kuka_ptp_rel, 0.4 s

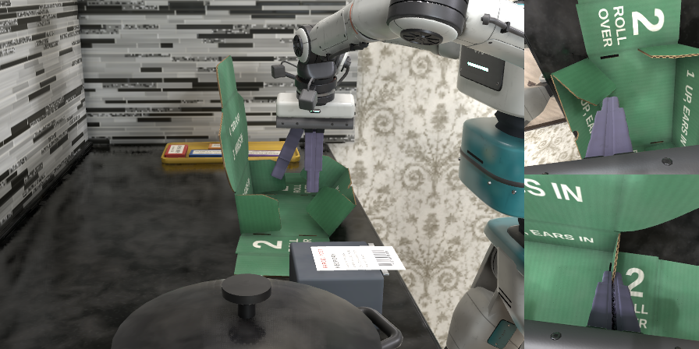R joints 99 46 -103 120 -111 78 -96, 478 -182 924, 38 -4 -92, -11 -99 0, 2. L joints 110 19 -110 99 -68 64 -23, 425 -1 953, -2 -21 -98, 100 -10 1, 0. Torso joints 354. Base. Camera 539 1078 1291, -2 -96 -28, -100 2 0

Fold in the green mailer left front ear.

R: PTP_REL {A1 -0.01, A2 -0.03, A3 0.00, A4 -0.05, A5 0.01, A6 -0.01, A7 -0.02}
R: GRIP(0.0)
L: PTP_REL {A1 3.97, A2 3.14, A3 1.06, A4 -0.78, A5 2.26, A6 5.66, A7 -3.18}
L: GRIP(40.0)
